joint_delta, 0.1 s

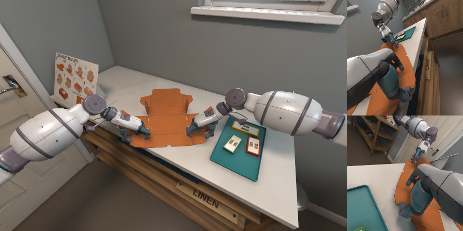R joints 88 54 -81 98 114 -54 -62, 655 -147 908, 0 14 -99, -1 99 15, 41, tips 23 15 144, 23 98 145, 8 54 93. L joints 65 49 -50 101 98 -68 -54, 648 151 907, 1 -14 -99, -2 99 -14, 41, tips 23 -15 144, 22 -99 145, 8 -54 93. Torso joints 492. Base. Head -2 42. Camera 192 -3 1465, 74 -3 -67, -4 -100 0

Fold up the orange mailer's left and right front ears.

R540485480520444481575497t500504499i500500500m500500500 L538488478520453471561496t499496499m500500500 B500500500
